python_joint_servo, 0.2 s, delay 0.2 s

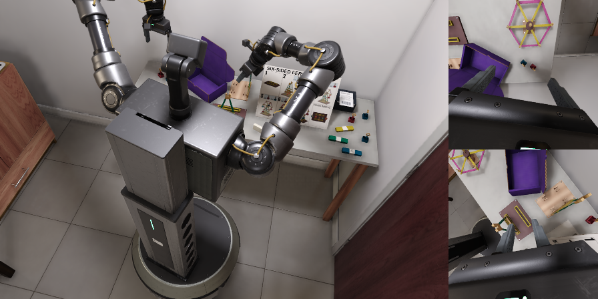R joints 118 14 -113 97 -42 24 -76, 535 8 217, 2 43 -90, 99 -15 -5, 36. L joints -35 138 39 104 -73 34 139, 487 403 271, 0 0 -100, 0 100 0, 110. Torso joints 561. Base. Camera -501 -404 1174, 54 25 -80, 47 -88 5
right.servo_j([2.063, 0.242, -1.979, 1.700, -0.734, 0.424, -1.330])
right.gripper.move(0.036)
left.servo_j([-0.618, 2.406, 0.678, 1.808, -1.267, 0.596, 2.426])
left.gripper.move(0.110)
torso.move(0.561)
base.move(0.000, 0.000, 0.000)

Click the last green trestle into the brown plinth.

right.servo_j([2.054, 0.079, -2.009, 1.384, -0.901, 0.412, -0.967])
left.servo_j([-0.620, 2.406, 0.678, 1.807, -1.266, 0.596, 2.426])
